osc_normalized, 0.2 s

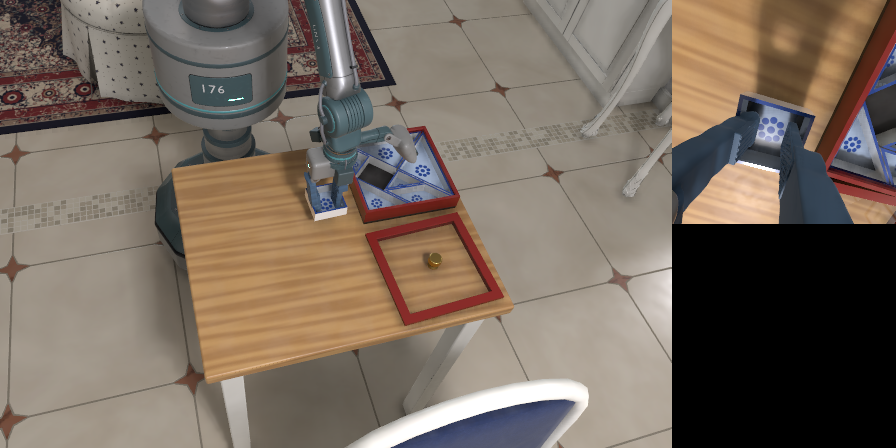R 516 223 57, 0 0 -100, -19 98 0, 29. Base. Camera 1236 44 1007, -56 15 -81, 13 99 9

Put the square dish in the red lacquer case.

[-0.114, 0.188, 0.081, 0.001, -0.004, -0.320, 0.31, 0.000, 0.000, 0.000]
